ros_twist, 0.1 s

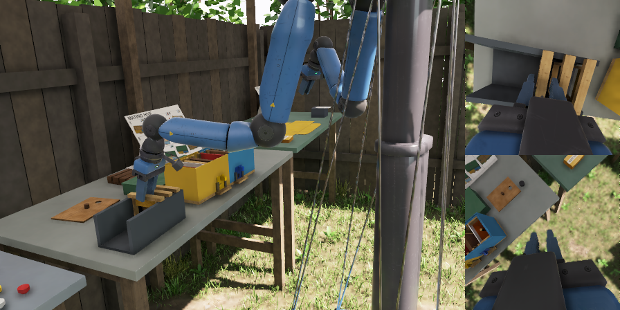R 448 -433 343, 51 -16 -85, -31 -95 0, 19. L 496 433 115, 30 8 -95, 26 -97 0, 34. Base. Camera -438 1061 505, 65 -72 -25, -75 -66 -6

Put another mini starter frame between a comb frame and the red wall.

right_twist: {linear: {x: 0.000, y: 0.000, z: 0.000}, angular: {x: 0.00, y: 0.00, z: 0.00}}
right_gripper: {position: 0.019}
left_twist: {linear: {x: 0.000, y: 0.000, z: 0.000}, angular: {x: 0.00, y: 0.00, z: 0.00}}
left_gripper: {position: 0.034}
cmd_vel: {linear: {x: 0.000, y: 0.000}, angular: {z: 0.00}}
